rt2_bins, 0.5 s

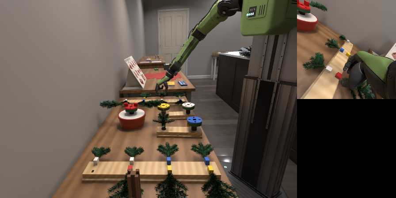R 232 -572 795, 0 3 -100, 84 -55 -1, 26, tips 15 26 124, 24 67 125, 6 67 125, -10 40 66. Base. Camera 879 449 1170, -43 -84 -32, -88 47 -5

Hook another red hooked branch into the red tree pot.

0 133 136 109 124 121 128 206 128 131 128 128 124 128 128 124 128 128 128 128 128 128 128
